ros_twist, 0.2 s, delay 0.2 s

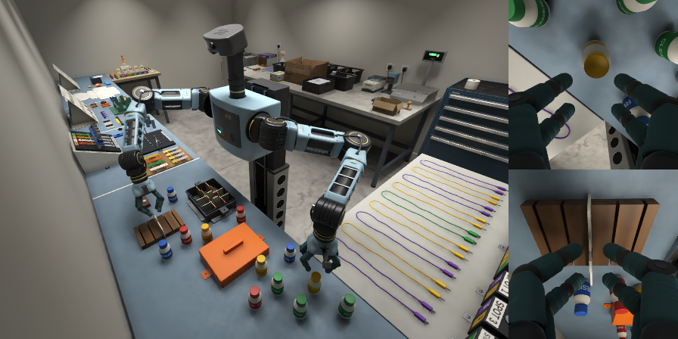R 482 -31 96, 0 29 -96, -100 0 0, 20, tips 19 -18 131, 19 18 131, -19 18 131, -19 -18 131. L 161 551 108, 0 0 -100, 71 -71 0, 41, tips 19 29 131, 19 -29 131, -19 -29 131, -19 29 131. Base. Camera 563 776 768, -49 -65 -57, -79 62 -3

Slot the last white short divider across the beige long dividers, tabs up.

right_twist: {linear: {x: 0.014, y: 0.001, z: -0.070}, angular: {x: 0.04, y: -0.01, z: -0.01}}
right_gripper: {position: 0.016}
right_thumb: {thumb_x: 0.000, thumb_y: 0.018, thumb_z: 0.000}
right_index: {index_x: 0.000, index_y: -0.012, index_z: 0.000}
right_middle: {middle_x: 0.000, middle_y: -0.019, middle_z: 0.000}
right_ring: {ring_x: 0.000, ring_y: 0.012, ring_z: 0.000}
left_twist: {linear: {x: 0.000, y: 0.000, z: 0.000}, angular: {x: 0.00, y: 0.00, z: 0.00}}
left_gripper: {position: 0.042}
left_thumb: {thumb_x: 0.000, thumb_y: 0.000, thumb_z: 0.000}
left_index: {index_x: 0.000, index_y: 0.000, index_z: 0.000}
left_middle: {middle_x: 0.000, middle_y: 0.000, middle_z: 0.000}
left_ring: {ring_x: 0.000, ring_y: 0.000, ring_z: 0.000}
cmd_vel: {linear: {x: 0.000, y: 0.000}, angular: {z: 0.00}}
